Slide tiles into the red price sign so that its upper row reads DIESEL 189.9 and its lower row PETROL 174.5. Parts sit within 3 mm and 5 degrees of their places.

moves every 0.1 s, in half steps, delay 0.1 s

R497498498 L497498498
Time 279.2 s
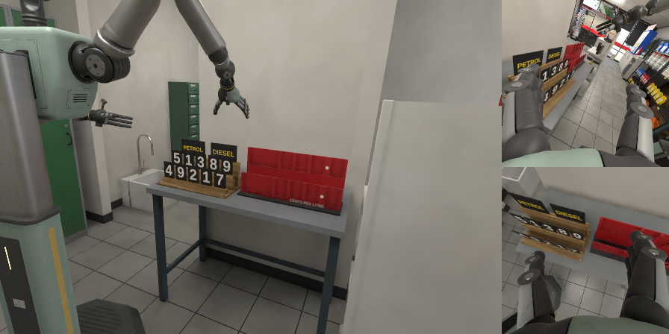C516 R478523555507574567600496494126t500425645i523574647m500574647r477574647e437420459 L334539593599506487490468406126t500576645i523426647m500426647r477426647e225551539

Li500498499r500498499
Li500490495r500490495
Li500486493r500486493
Li500480489r500480489
Li500485491r500485491
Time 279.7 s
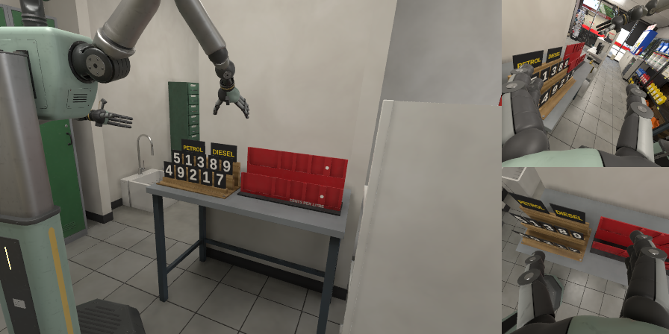C516 R477523555507574567600496494126t500425645i523574647m500574647r477574647e437420459 L334539593599507487490468406126t500576645i523415642m500426647r477415642e225551539

Li500487491r500487491
Li500491493r500491493
hold
hold
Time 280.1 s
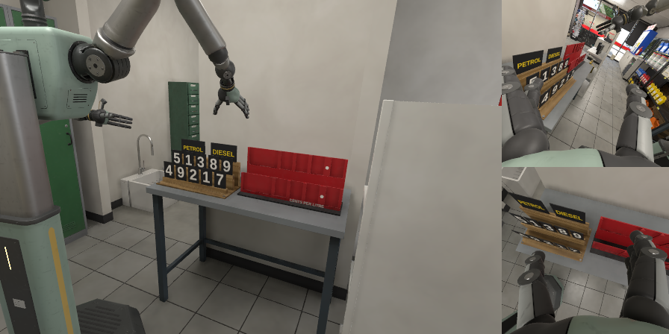C516 R477523555507574567600496494126t500425645i523574647m500574647r477574647e437420459 L334539593599507487490468406126t500576645i523399631m500426647r477399631e225551539

R496506482498504503500 L492506491509504502500t500496500m500504500
R497522459494508508500 L480520480520510503500t500493500m500508500
R493536438491512511500 L471528469526512505500t500490500m500510500
R485544425490514515500 L466528466531514506500t500489500m500510500
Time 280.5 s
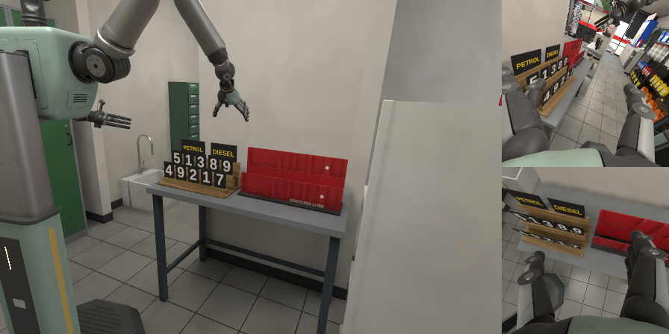C516 R477527550506576565600500490126t500425645i523574647m500574647r477574647e436420458 L331542590598510483486477404121t500571645i523398630m500432647r477398630e223550540

R481544427490514515500 L464528464531516506500t500491500m500510500
R481536440492512514500 L463528466529516505500t500492500m500511500e453464501
R487524459493508509500 L460530466528516504500t500494500m500511500e448458502
R494510482 L456530465528518504500t500494500m500511500
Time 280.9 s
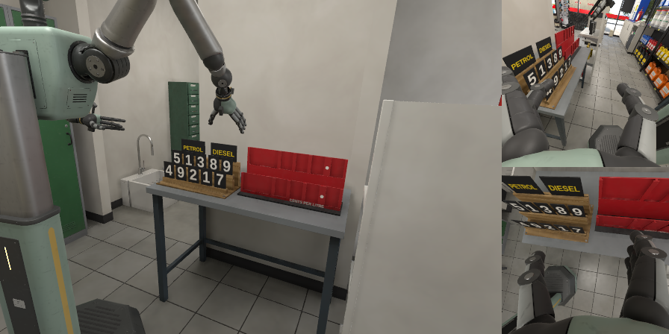C516 R474536535504581559597510480126t500425645i523574647m500574647r477574647e435420454 L324549582595519476476499403097t500560646i523398630m500445647r477398630e214545539

L454528464528518504500t500494499m500511500
L453528460528520504500t500493499m500511500
L449526458526520503500t500492499m500512500
L447524458524520501500t500491500m500512500e457450497
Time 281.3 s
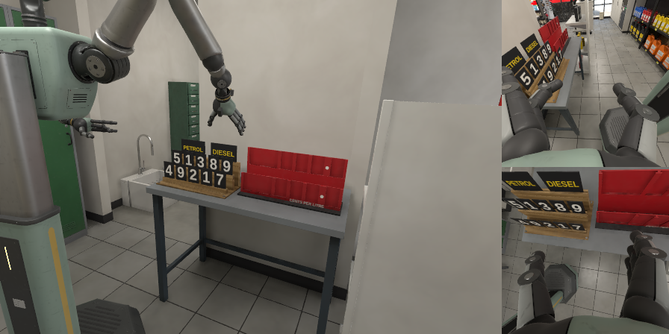C516 R473537534504581558597510479126t500425645i523574647m500574647r477574647e435420454 L314556574590528468462518409077t500553645i523398630m500458647r477398630e205537537

L444524458524522499500t500491500m500512500e454442497
L439522457524522499500t500491500m500512500
L435520454524522499500t500491500m500512500
L432518451524524499500t500491500m500512500
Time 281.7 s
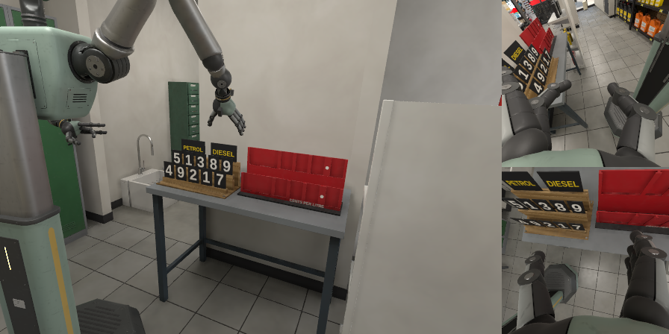C516 R473536534504581558597510480126t500425645i523574647m500574647r477574647e435420454 L301562565585534460449535422054t500544645i523398630m500472647r477398630e195526535

L429514451522524497500t500490500m500506500
L424510448522526495500t500489500m500506500
L422504446521526493500t500488500
L424500448519524492500t500488500
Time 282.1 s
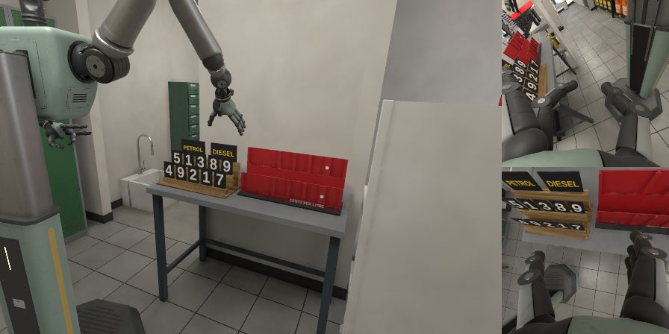C516 R473536534504581558597510480126t500425645i523574647m500574647r477574647e435420454 L285565554578540451437549439034t500533645i523398630m500481647r477398630e187514532

L432498451516520492500t500487500
L444494458513516493500t500496499m500506498
L463494473526520483500t500491497i500503502m500516494r500503502
L484496488548530464500t500498500i500500499m500499500r500500499
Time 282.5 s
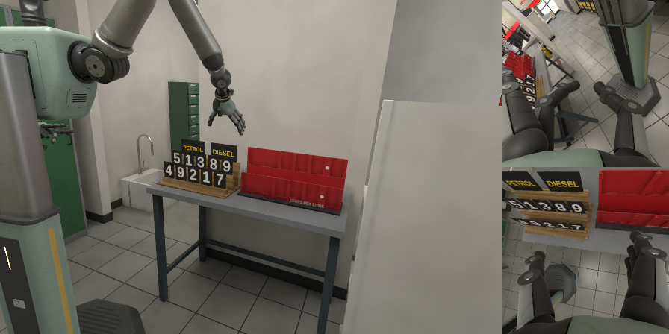C516 R473536534504581558597510480126t500425645i523574647m500574647r477574647e435420454 L271565545573542446433560457018t500522645i523398630m500486646r477398630e182497529

L498498496560538453500t500497500i500499499m500499500r500499499
L501498498564538451500m500491503
L498500499565538450500
L498500496565538450500
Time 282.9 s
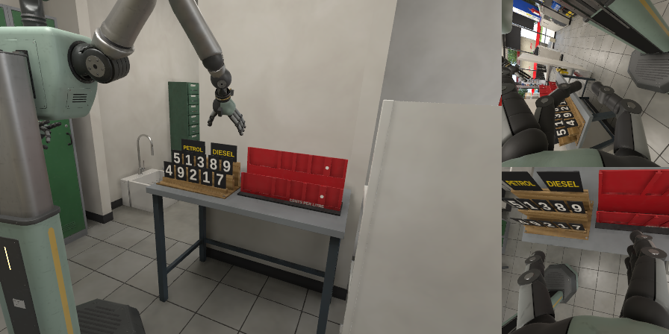C516 R473536535504581558597510480126t500425645i523574647m500574647r477574647e435420455 L270564544572542445454589508015t500519644i523397629m500486646r477397629e181494529

L500500497567538451500
L500498497568538449500
L500498497550530463500
L500500500521514483500
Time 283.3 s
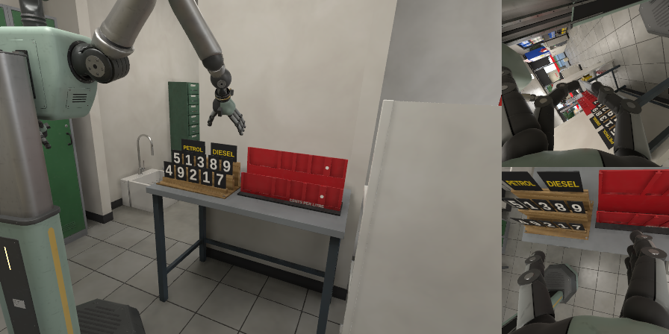C516 R473536534504581558597510480126t500425645i523574647m500574647r477574647e435420454 L270564544572542445496581558017t500518644i523397629m500483647r477397629e181493529

L500500500
hold
hold
hold
R498498496 L498498496
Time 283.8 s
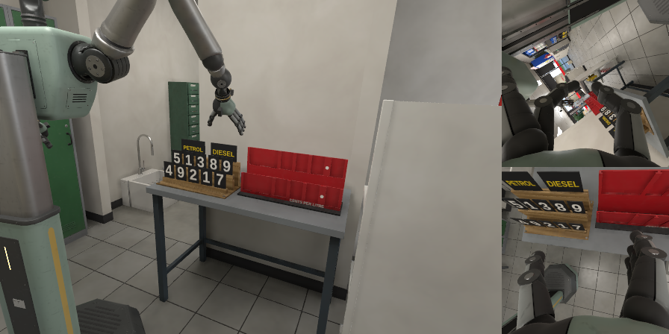C516 R473536534504581558597510480126t500425645i523574647m500574647r477574647e435420454 L270565544572542445502579562017t500518644i523397629m500483647r477397629e181494529

R498496496
L498498496
R498498496
hold
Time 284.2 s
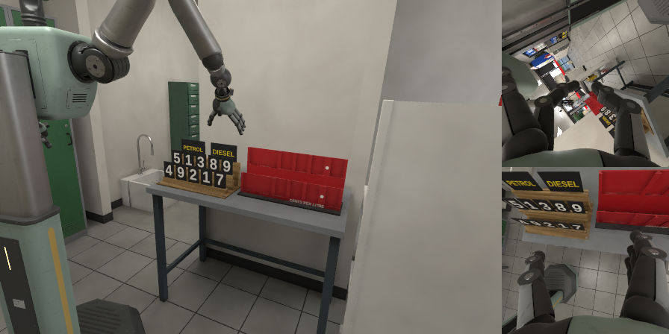C516 R473536534504581558597510480126t500425645i523574647m500574647r477574647e435420454 L270564544572542445501579562017t500518644i523397629m500483647r477397629e181494529

R500500497
hold
B502496496
B506489489
L504498498 B510482481
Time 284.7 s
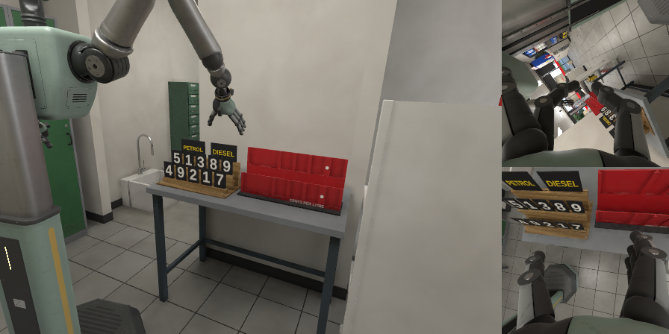C516 R474536533505581558597510479126t500425645i523574647m500574647r477574647e435420454 L271564544572542444502579562017t500518644i523397629m500483647r477397629e182493530

B514475474
B517468467
B520461461
B522457456
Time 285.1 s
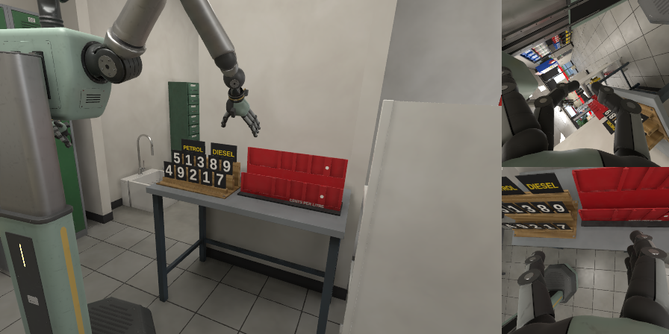C516 R492536523510581557595510470126t500425645i523574647m500574647r477574647e445420448 L291564552567542438508579561017t500518644i523397629m500483647r477397629e198494543

B524452451
B526448445
B528445442
B530441439
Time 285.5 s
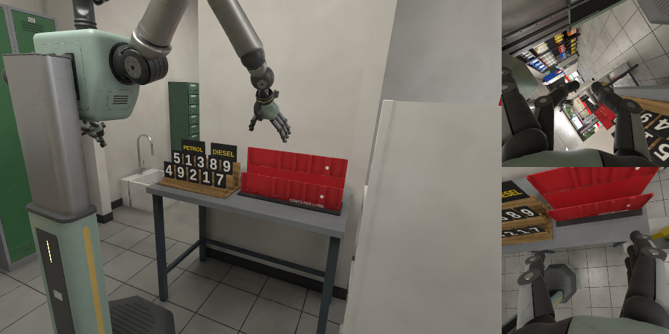C516 R521536501519581555589510456126t500425645i523574647m500574647r477574647e462420435 L327564561556542428517579559017t500518644i523397629m500483647r477397629e232493566

B530438438
B530438437
B531438436
B531438436
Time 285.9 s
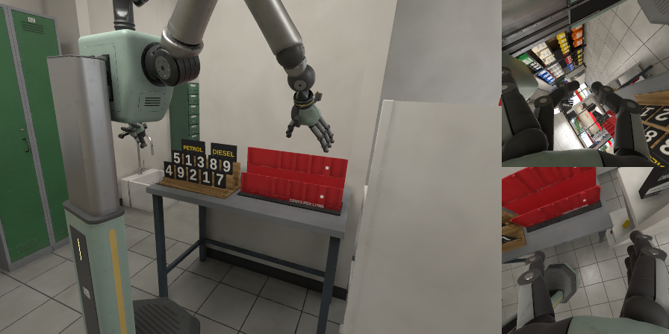C516 R552536468528581551579510439126t500425645i523574647m500574647r477574647e481420415 L374564564541542419528579555017t500518644i523397629m500483647r477397629e280493587

B530439437
B529442440
B527446444
B526448447
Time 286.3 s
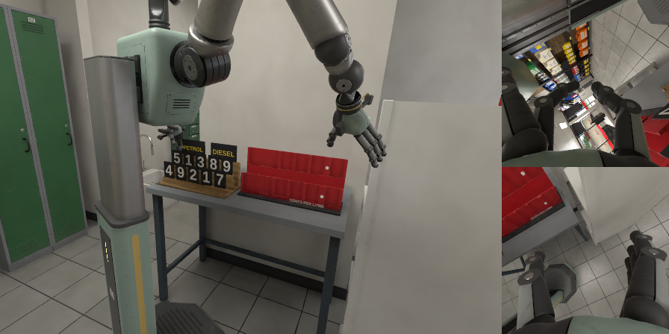C516 R575537430537581545566510426126t500425645i523574647m500574647r477574647e495420391 L418564558525542413538579549017t500518644i523397629m500483647r477397629e331493599

B524453451
B522458456
B519464463
B515471471
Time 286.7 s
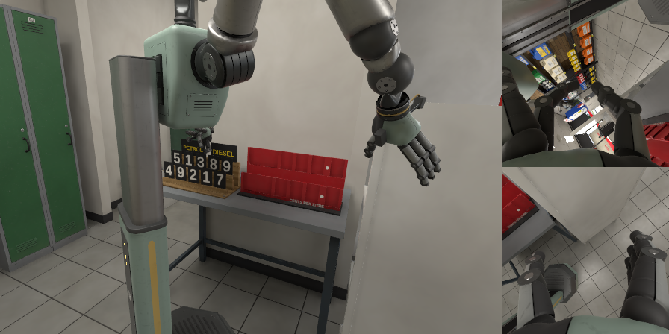C516 R588537398544581539555510417126t500425645i523574647m500574647r477574647e503420371 L451564548512542410544579543017t500518644i523397629m500483647r477397629e373493601

B512477476
B509484483
B505492491
R495496503500500500500
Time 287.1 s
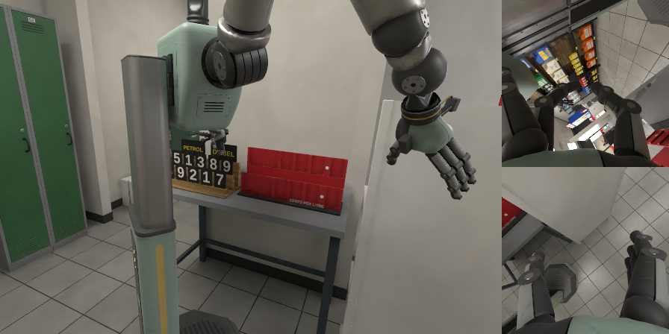C516 R592537383546581536549510414126t500425645i523574647m500574647r477574647e506420361 L465564542506542410547579540017t500518644i523397629m500483647r477397629e394493600

hold
hold
hold
hold
